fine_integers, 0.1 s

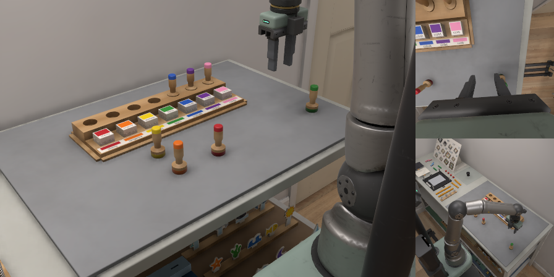R 423 -195 991, 0 0 -100, 0 -100 0, 42. Camera -229 556 1371, 67 -54 -51, -64 -77 -1
42326,-19528,99080,-31379,6,-57,4248

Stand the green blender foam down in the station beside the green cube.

38894,-22997,98645,-31406,48,7,4248
